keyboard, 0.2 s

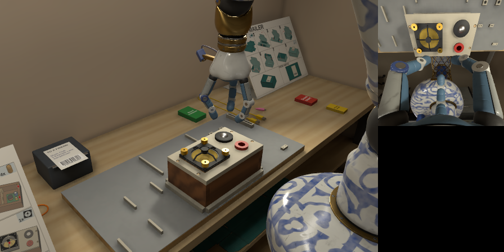R 89 345 683, 0 100 1, 97 -1 22, 47, tips 0 -32 147, 28 16 147, -27 16 147. Base. Camera 584, 0 49 87, 100 0 0

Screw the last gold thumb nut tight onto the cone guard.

> r7 z4 index 1 1 0
